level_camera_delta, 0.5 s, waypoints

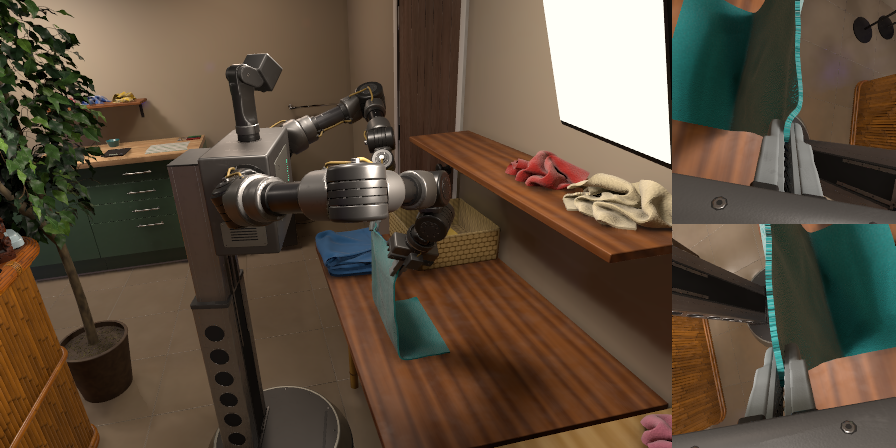R 116 554 961, -36 83 42, 93 34 13, 4. L 82 542 1211, -21 80 -57, -93 -34 -13, 3. Base. Camera 822, -2 40 92, 100 6 0

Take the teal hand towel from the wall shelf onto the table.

R639636516499497472501 L632637517513500474498 B500500500
